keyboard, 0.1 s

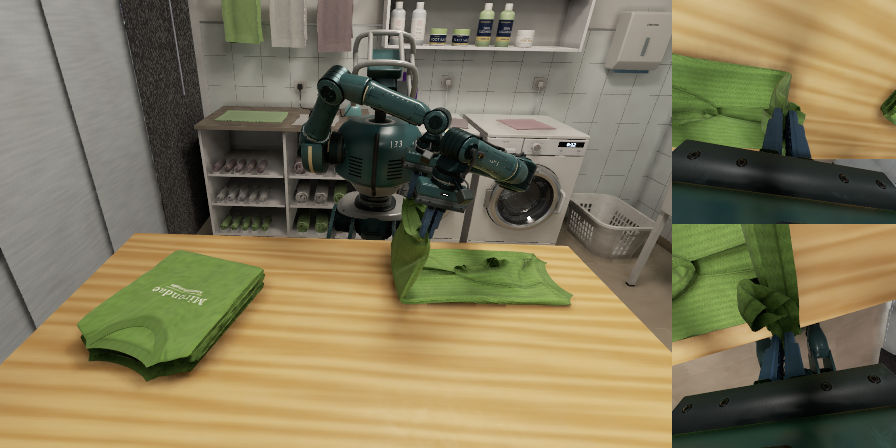R 222 423 998, -20 98 1, -98 -20 2, 4. L 216 425 780, -20 98 1, -98 -20 4, 6. Base. Camera 621, 1 46 89, 100 -2 0

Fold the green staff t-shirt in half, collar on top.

R> x3 B -2 17 0.0
